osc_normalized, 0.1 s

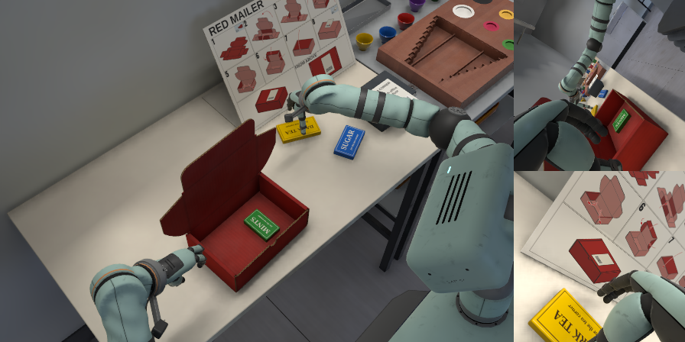R 662 -319 48, 0 0 -100, 88 -47 0, 74, tips 12 -4 105, 18 83 105, 4 82 105. L 488 192 162, 17 -27 -95, 3 96 -26, 31, tips 13 -17 105, 18 -61 105, 4 -61 105. Base. Camera 55 438 1116, 42 -42 -80, -72 -70 -1

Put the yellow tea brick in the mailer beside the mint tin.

[-0.005, 0.002, -0.069, 0.000, 0.000, 0.000, -0.85, 0.000, 0.000, 0.000, 0.000, 0.000, 0.000, 0.000, 0.000, 0.000, 0.000, 0.000, 0.000, 0.000, 0.000, 0.000, 0.22, 0.000, 0.000, 0.000, 0.000, 0.000, 0.000, 0.000, 0.000, 0.000, 0.000, 0.000, 0.000]
